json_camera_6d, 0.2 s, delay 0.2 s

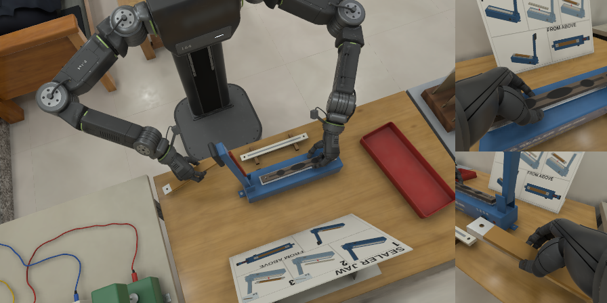R -91 58 1067, 54 10 84, 45 80 -39, 23, tips 13 22 104, 19 57 105, 4 57 105, -9 36 47, -17 32 45. L 275 31 1044, -47 52 71, -32 -85 41, 14, tips 13 -20 104, 13 -57 106, 5 -37 62, -9 -34 55, -18 -33 50. Base. Camera 1068, -8 -40 -91
{"right": {"position": [-0.091, 0.058, 1.067], "rotation": [0.712, -0.586, -0.386, 0.451, 0.804, -0.388], "gripper": 0.023, "thumb": [0.013, 0.022, 0.104], "index": [0.019, 0.057, 0.105], "middle": [0.004, 0.057, 0.105], "ring": [-0.009, 0.036, 0.047], "little": [-0.017, 0.032, 0.045]}, "left": {"position": [0.275, 0.031, 1.044], "rotation": [-0.821, 0.035, -0.570, -0.320, -0.854, 0.409], "gripper": 0.014, "thumb": [0.013, -0.020, 0.104], "index": [0.013, -0.057, 0.106], "middle": [0.005, -0.037, 0.062], "ring": [-0.009, -0.034, 0.055], "little": [-0.018, -0.033, 0.050]}, "base": [0.000, 0.000, 0.000]}

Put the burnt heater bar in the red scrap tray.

{"right": {"position": [-0.091, 0.058, 1.067], "rotation": [0.712, -0.586, -0.386, 0.451, 0.803, -0.388], "gripper": 0.008, "thumb": [0.018, 0.059, 0.086], "index": [0.017, 0.035, 0.097], "middle": [0.004, 0.039, 0.097], "ring": [-0.009, 0.035, 0.047], "little": [-0.016, 0.032, 0.046]}, "left": {"position": [0.275, 0.031, 1.044], "rotation": [-0.817, 0.031, -0.576, -0.320, -0.855, 0.408], "gripper": 0.008, "thumb": [0.013, -0.026, 0.104], "index": [0.013, -0.055, 0.105], "middle": [0.005, -0.037, 0.062], "ring": [-0.009, -0.034, 0.056], "little": [-0.018, -0.033, 0.050]}, "base": [0.000, 0.000, 0.000]}
